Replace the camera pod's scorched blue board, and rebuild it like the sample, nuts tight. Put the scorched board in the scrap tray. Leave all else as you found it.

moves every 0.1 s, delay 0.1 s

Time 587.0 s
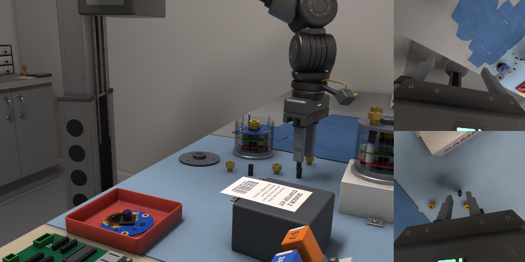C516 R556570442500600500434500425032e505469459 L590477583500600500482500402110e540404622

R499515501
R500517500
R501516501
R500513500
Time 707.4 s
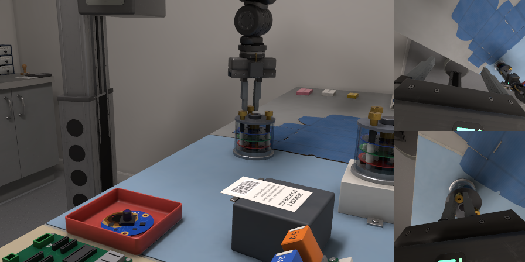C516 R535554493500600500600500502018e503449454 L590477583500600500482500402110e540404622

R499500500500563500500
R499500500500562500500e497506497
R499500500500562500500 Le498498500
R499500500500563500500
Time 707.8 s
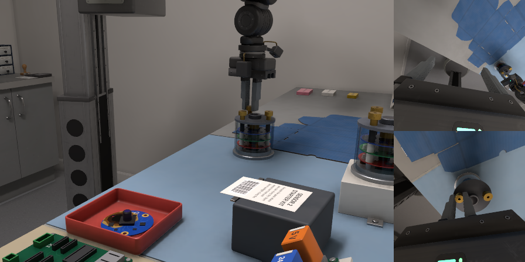C516 R535554493500600500566500425018e502453453 L590477583500600500482500402110e540404622

R500500500500563500500
R500500500500563500500
R500500500500562500500
R500500500500562500500
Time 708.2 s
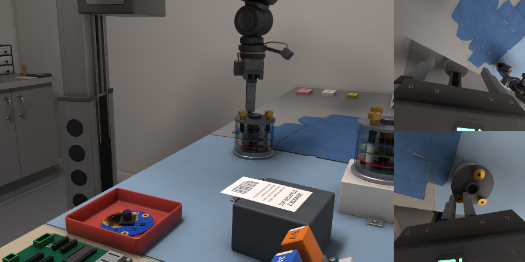C516 R535554493500600500483500401018e501456452 L590477583500600500482500402110e540404622

R500500500500562500500e497506498
R500500500500563500500
R500500500500563500500
R500500500500563500500
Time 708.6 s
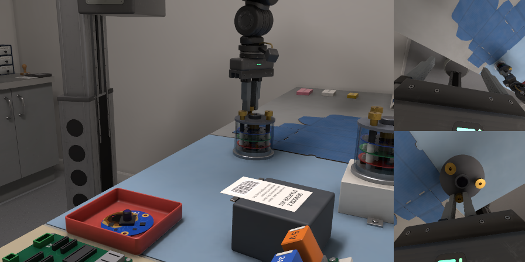C516 R535554493500600500414500450018e499459451 L590477583500600500482500402110e540404622

R500500500500562500500e498505499
R500500501500562500500e502496501
R500500501500562500500
R500500500500562500500e500500500
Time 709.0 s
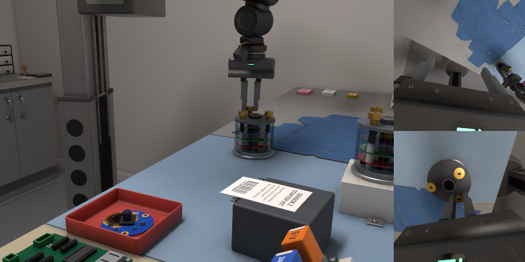C516 R535554493500600500406500535018e499461451 L590477583500600500482500402110e540404622

R500500500500563500500e500500500
R500500500500563500500e501498501
R500500500500563500500
R500500500500559500500e499504500
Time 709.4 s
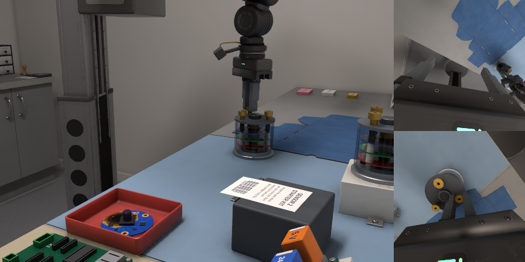C516 R535554493500600500467500594018e499460451 L590477583500600500482500402110e540404622

R500500500500539500500
hold
hold
R500500500500500500500
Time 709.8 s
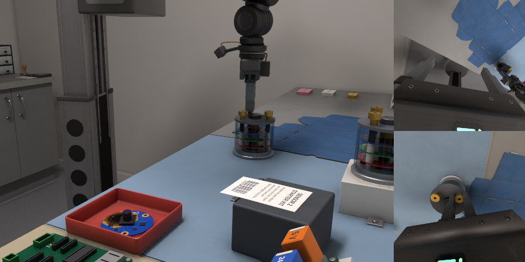C516 R535554493500600500522500597018e498462451 L590477583500600500482500402110e540404623

R500500500500499500510
R500499500500494500508
R500497500500486500500
R500497500500467500500
R500497500500448500500e503491501
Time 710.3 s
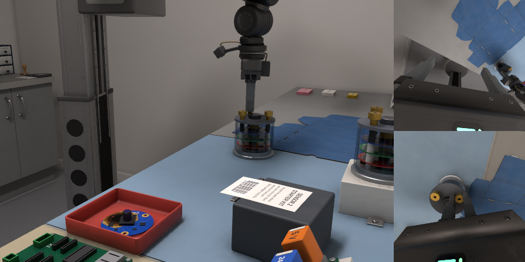C516 R535554493500600500514500599018e498461451 L590477583500600500482500402110e540404623

R500498500500438500500
R500499500500437500500
R499500500500437500500
R500500500500437499500e503492502
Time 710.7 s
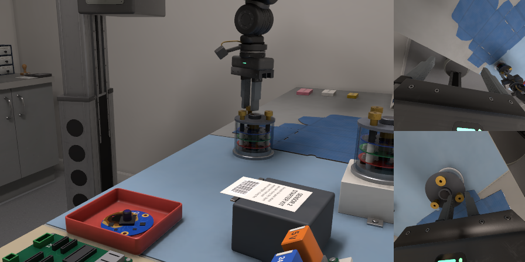C516 R535554493500600500439499579026e499459451 L590477583500600500482500402110e540404622

R500500500500437500500
R500500501500437500500
R500500501500437500500e504492503
R500499500500436499500
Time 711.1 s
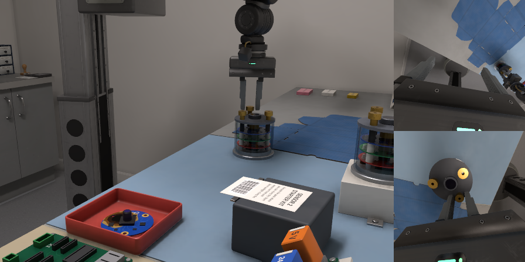C516 R535554493500600500400500502026e500456452 L590477582500600500482500402110e540403623

R500499500500436499500
R499500500500436500500e504490503
R499500500500436500500
R500499500500437500500
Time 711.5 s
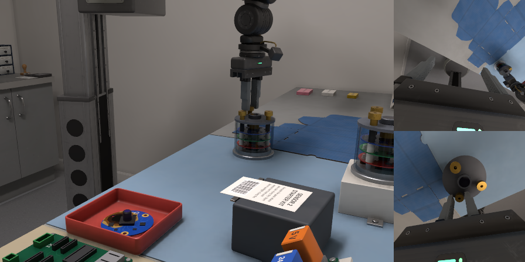C516 R535554493500600500437500423026e502452453 L590477583500600500482500402110e540404623

R500499500500436500500
R500500500500437500500e504492503
R500500500500437500500e502498502
R500500500500436500500
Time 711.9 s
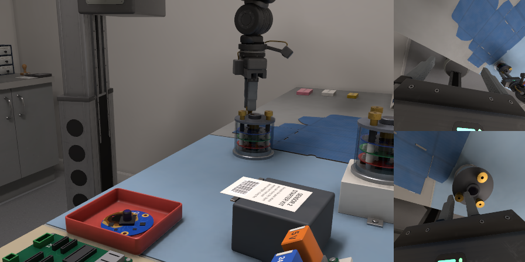C516 R535554493500600500521500402026e503449454 L590477583500600500482500402110e540404622

R500500500500436500500
R500500500500436500500e499501499 Le501500500
R499500500500436500500
R499501500500437500500
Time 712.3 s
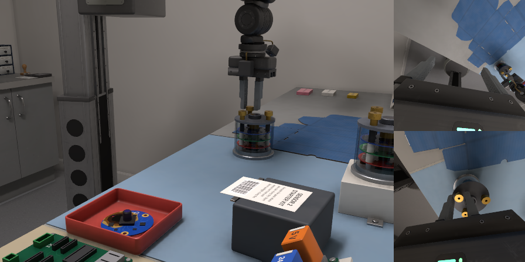C516 R535553493500600500590500456026e504448454 L590477583500600500482500402110e540404622

R501501501500437500500
R500501500500440500500
R500500500500462500500
R499500500500484500500
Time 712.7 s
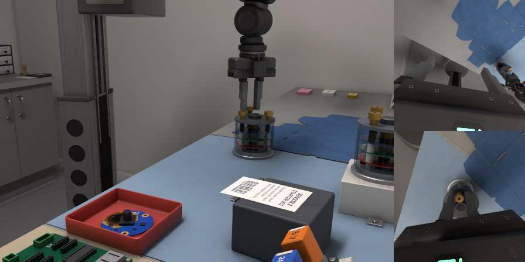C516 R535554493500600500591500541026e504447455 L590477583500600500482500402110e540404622

hold
hold
R500500500500501500488
R500500500500502500500
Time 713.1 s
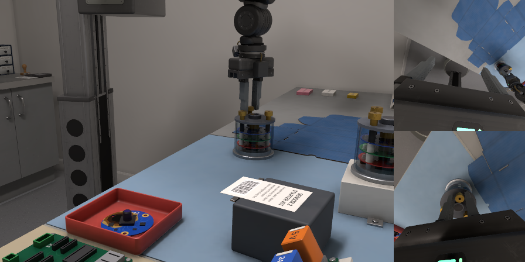C516 R535554493500600500585500553026e504446455 L590477583500600500482500402110e540404622

R500500500500512500500
R500500500500525500500
R500500500500541500500e499503498
R500500500500554500494
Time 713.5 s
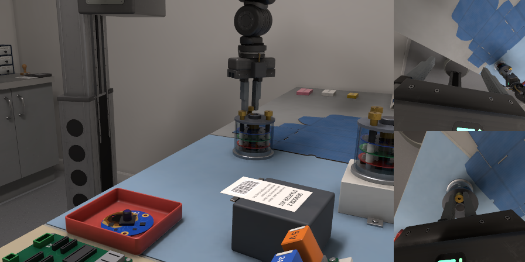C516 R535554493500600500595500532019e504447455 L590477583500600500482500402110e540404622

R500500500500560500500
R500500500500562500500
R500500500500562500500
R500500500500563500500e498507498
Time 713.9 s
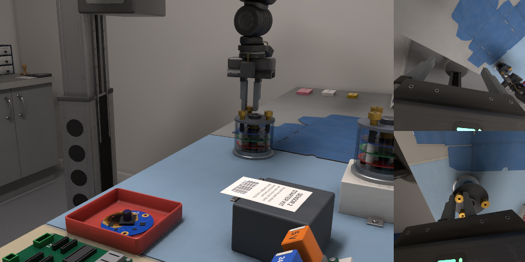C516 R535554493500600500587500450019e503450454 L590477583500600500482500402110e540404623

R500500500500563500500
R500500500500562500500
R500500500500562500500
R500500500500562500500e497506498
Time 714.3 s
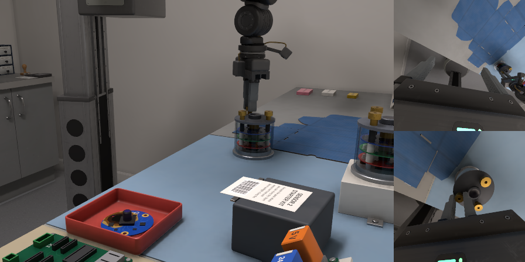C516 R535554493500600500516500401019e502454453 L590477583500600500482500402110e540404622

R500500500500562500500
R500500500500563500500
R499500500500562500500
R499500500500563500500e497506498
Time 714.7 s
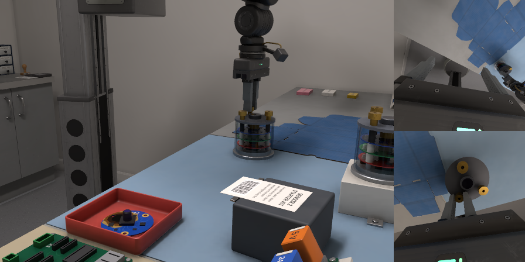C516 R535554493500600500435500424019e500457452 L590477583500600500482500402110e540404623

R499500500500563500500
R499500500500563500500
R499500500500562500500
R500500500500563500500e498505499
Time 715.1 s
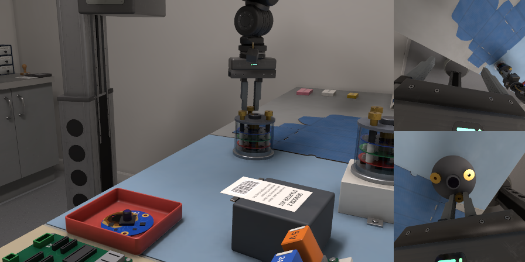C516 R535554493500600500400500503019e499460451 L590477583500600500482500402110e540404622

R500500500500562500500e502496501
R500500500500562500500
R500500500500562500500
R500500500500563500500e500500500
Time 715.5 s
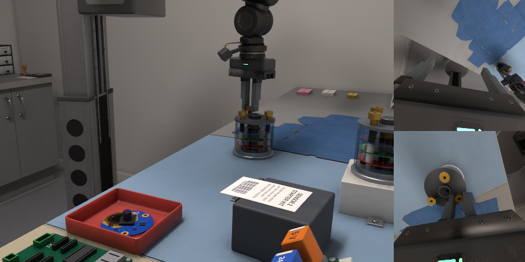C516 R535554493500600500438500579019e499461451 L590477583500600500482500402110e540404622

R499500500500563500500e502495501
R499500500500559500500
R499500500500537500500
R500500500500516500500
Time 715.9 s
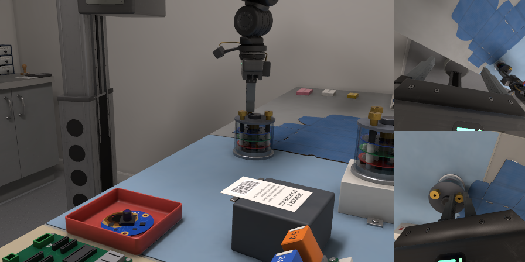C516 R535554493500600500517500599019e499461451 L590477583500600500482500402110e540404622

hold
hold
R500498500500494500510
R500497500500485500507
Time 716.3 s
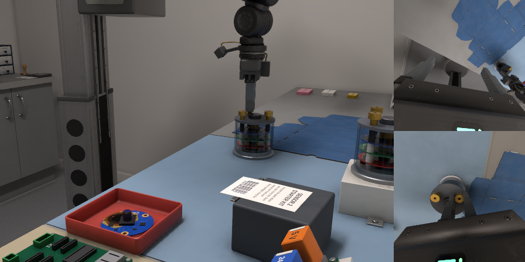C516 R535554493500600500523500597019e498461451 L590477583500600500482500402110e540404622

R500497500500467500500e502493501
R499499500500452500500
R500499500500443500500
R500500500500441500500e504491502
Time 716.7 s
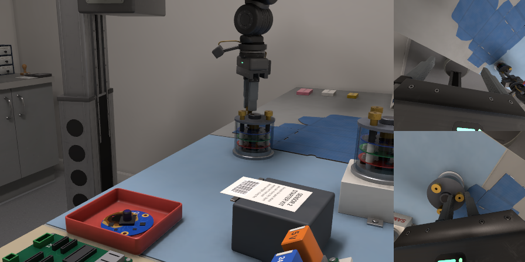C516 R535554493500600500472500596026e499459451 L590477583500600500482500402110e540404623

R500500500500441500500
R500499500500440500500
R500499501500441500500
R500499501500441500500
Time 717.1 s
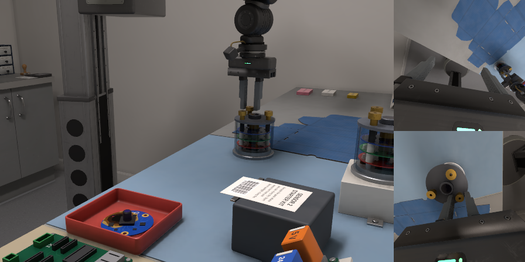C516 R535553493500600500410500544026e500456451 L590477583500600500482500402110e540404622

R499500500500440500500e504491503
R500500500500441500500
R500500500500441500500
R500500500500441500500
